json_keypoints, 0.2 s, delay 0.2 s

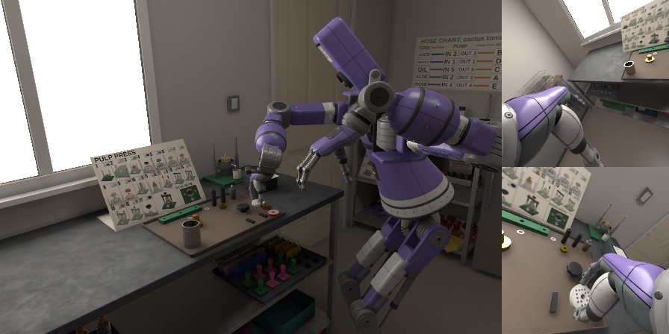R 479 -25 87, 1 -1 -100, 28 -96 2, 43, tips 14 14 125, 24 71 125, 6 73 125, -10 42 59. L 329 453 321, 0 0 -100, -100 -9 0, 96, tips 15 12 123, 21 -106 124, 4 -106 125, -13 -107 122. Base. Camera 518 1264 611, -1 -96 -29, -100 2 -3
{"right": {"points": [478.0, -23.0, 207.0, 470.0, 5.4, 86.5, 487.7, -54.7, 87.5], "thumb": [13.8, 14.0, 124.8], "index": [24.1, 70.7, 125.1], "middle": [6.2, 72.9, 124.9], "ring": [-10.0, 42.3, 58.7]}, "left": {"points": [329.1, 453.2, 441.2, 271.2, 448.0, 321.3, 386.8, 458.0, 321.2], "thumb": [15.1, 12.0, 123.1], "index": [21.1, -105.7, 124.2], "middle": [4.0, -106.2, 125.3], "ring": [-12.5, -106.9, 121.5]}, "base": [0.0, 0.0, 0.000]}

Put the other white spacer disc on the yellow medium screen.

{"right": {"points": [469.2, -99.8, 220.9, 460.8, -77.6, 100.8, 477.9, -122.4, 100.9], "thumb": [14.1, 20.8, 124.4], "index": [23.7, 67.7, 124.5], "middle": [6.2, 70.4, 124.3], "ring": [-9.9, 42.4, 58.6]}, "left": {"points": [329.0, 452.6, 441.5, 271.1, 447.4, 321.5, 386.7, 457.4, 321.4]}, "base": [0.1, 0.2, 0.000]}
